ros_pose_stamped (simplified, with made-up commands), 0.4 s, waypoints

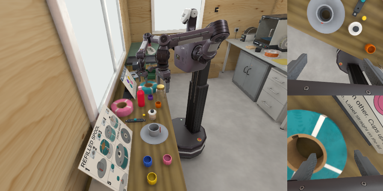R 406 -262 939, 0 0 -100, 55 -83 0, 74. L 470 320 1193, 0 0 -100, 0 -100 0, 110. Base. Camera 853 1061 1675, -26 -79 -55, -93 36 -7
right_pose: {position: {x: 0.4057, y: -0.2621, z: 0.9388}, orientation: {x: 0.957, y: 0.289, z: -0.001, w: 0.001}}
right_gripper: {position: 0.0745}
left_pose: {position: {x: 0.4703, y: 0.3198, z: 1.1931}, orientation: {x: 1.000, y: 0.000, z: -0.001, w: 0.000}}
left_gripper: {position: 0.1100}
base: {forward: 0.0000, left: 0.0000, turn_left: 0.000}

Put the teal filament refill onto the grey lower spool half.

right_pose: {position: {x: 0.4047, y: -0.2625, z: 0.9194}, orientation: {x: 0.957, y: 0.289, z: -0.001, w: 0.002}}
left_pose: {position: {x: 0.4699, y: 0.3197, z: 1.1932}, orientation: {x: 1.000, y: 0.000, z: -0.001, w: 0.000}}
